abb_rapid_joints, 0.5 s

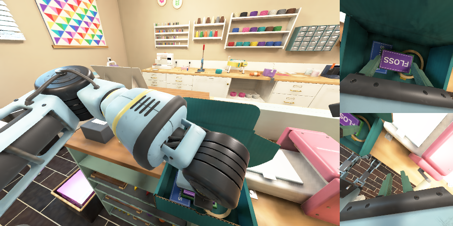R joints 147 55 -83 121 116 -105 20, 400 -238 1022, 1 0 -100, 77 -64 0, 24. L joints 142 13 -97 121 86 -85 109, 414 1 901, 34 1 -94, 2 -100 0, 83. Torso joints 312. Base. Head 18 30. Camera 229 28 1238, 82 27 -50, 31 -95 0
T_ROB_R: MoveAbsJ [147.0,54.5,-82.6,120.8,116.0,-105.0,20.3], vmax, fine, tool0;
T_ROB_R: g_MoveTo 24.0;
T_ROB_L: MoveAbsJ [142.0,13.3,-96.8,120.9,85.5,-85.0,108.7], vmax, fine, tool0;
T_ROB_L: g_MoveTo 83.0;
Set_torso [312.3];
Set_base [0.0,0.0,0.0];
Set_head [18.1,30.0];

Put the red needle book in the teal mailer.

T_ROB_L: MoveAbsJ [143.2,13.6,-95.1,120.5,87.5,-86.0,107.8], vmax, fine, tool0;
T_ROB_L: g_MoveTo 93.0;
